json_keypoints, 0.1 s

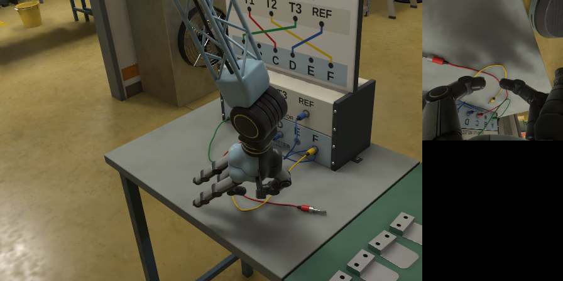R 692 -269 55, 13 33 -94, -84 54 7, 26, tips 0 -26 158, 30 124 157, 0 24 160, -30 124 157. Camera 190 -979 735, 43 74 -52, 83 -55 -10
{"arm": {"points": [676.3, -308.3, 167.3, 711.5, -281.5, 53.4, 673.0, -256.6, 56.6], "thumb": [0.0, -25.7, 157.6], "index": [30.3, 124.3, 156.9], "middle": [0.0, 23.6, 160.0], "ring": [-30.3, 124.2, 157.4]}}

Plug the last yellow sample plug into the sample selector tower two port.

{"arm": {"points": [685.4, -256.1, 165.7, 722.8, -232.2, 51.8, 685.6, -204.1, 55.1], "thumb": [0.0, -26.5, 158.1], "index": [30.3, 124.8, 156.4], "middle": [0.0, 24.1, 160.2], "ring": [-30.3, 124.6, 157.1]}}
